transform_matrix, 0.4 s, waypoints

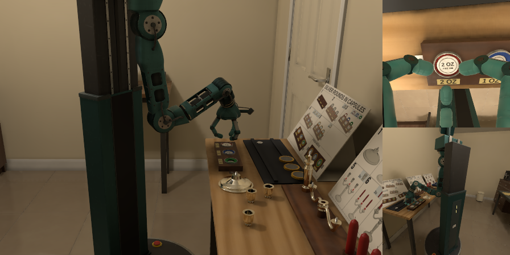R 227 313 52, 0 1 -100, 6 -100 -1, 40, tips 0 -29 136, 25 14 137, -24 14 137. Base. Camera 968 -994 602, -55 77 -32, 81 58 0
matrix: 0.998 0.065 0.001 0.227 0.065 -0.998 0.006 0.313 0.002 -0.006 -1.000 0.052; gripper: 0.040; thumb: 0.000 -0.029 0.136; index: 0.025 0.014 0.137; middle: -0.024 0.014 0.137
base: 0.000 0.000 0.000

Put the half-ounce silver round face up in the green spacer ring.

matrix: 0.998 0.064 0.000 0.245 0.064 -0.998 0.004 0.343 0.000 -0.004 -1.000 0.075; thumb: 0.000 -0.028 0.136; index: 0.024 0.014 0.137
